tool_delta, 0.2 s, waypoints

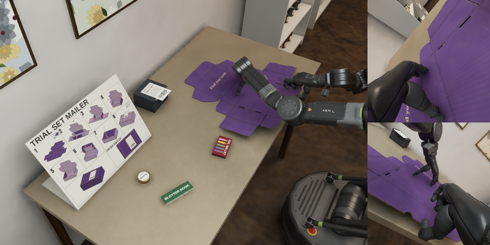R 479 1025 1151, -28 94 18, -79 -33 51, 28, tips 18 17 107, 16 77 108, 6 43 74, -10 40 66, -21 39 60. L 270 1075 1261, -15 98 9, -40 3 -91, 96, tips 16 13 123, 21 -106 124, 5 -107 125, -13 -107 122, -28 -104 102. Base. Camera 1089, 0 73 69, 100 0 0

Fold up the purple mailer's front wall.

R500475536497500500499t499500500i500500500m500500500r500500500l500500500 L504503511500502500493t506490503i500500501m500504501 B500500500
